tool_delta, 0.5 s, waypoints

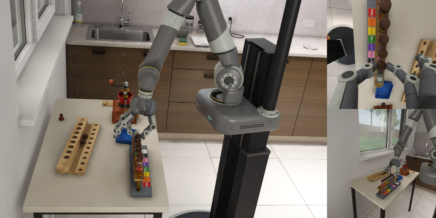R -30 898 1504, -9 99 -11, -99 -10 -10, 20, tips 0 -22 176, 30 97 176, 0 21 178, -30 95 176. Base. Camera 1059, 4 45 89, 100 -9 0

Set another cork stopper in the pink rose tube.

R500500500500500500511t500494500i500507497m500506500r500506497 B500500500
